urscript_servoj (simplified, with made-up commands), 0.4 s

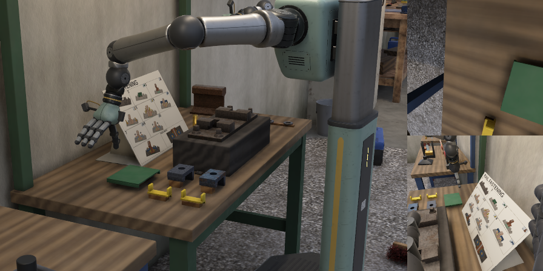R joints 34 44 -8 116 -68 23 149, 510 -91 430, 16 97 -18, 98 -14 10, 126, tips 0 -75 145, 23 74 147, 0 74 147, -23 74 147. L joints 103 73 -120 85 -73 -17 -157, 486 632 141, 6 37 -93, 18 -92 -35, 126, tips 0 102 125, 23 -101 130, 0 -101 130, -23 -101 130. Torso joints 730. Base. Camera -762 1994 752, 51 -81 -30, -84 -54 0
right: servoj([0.6006, 0.7672, -0.1335, 2.0286, -1.1802, 0.3957, 2.5975])
right: rq_move(0)
right: set_thumb([0.000, -0.075, 0.145])
right: set_index([0.023, 0.074, 0.147])
right: set_middle([0.000, 0.074, 0.147])
right: set_ring([-0.023, 0.074, 0.147])
left: servoj([1.7974, 1.2682, -2.1021, 1.4915, -1.2820, -0.2888, -2.7446])
left: rq_move(0)
left: set_thumb([0.000, 0.102, 0.125])
left: set_index([0.023, -0.101, 0.130])
left: set_middle([0.000, -0.101, 0.130])
left: set_ring([-0.023, -0.101, 0.130])
set_torso([0.730])
set_base([0.000, 0.000, 0.0000])

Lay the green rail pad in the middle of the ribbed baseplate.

right: servoj([0.6031, 0.7670, -0.1336, 2.0286, -1.1811, 0.3954, 2.5996])
left: servoj([1.9829, 1.2460, -2.2996, 1.5850, -1.2356, 0.0570, -2.6926])
left: set_thumb([0.000, 0.103, 0.125])
left: set_index([0.023, -0.102, 0.129])
left: set_middle([0.000, -0.102, 0.129])
left: set_ring([-0.023, -0.102, 0.129])
set_torso([0.729])
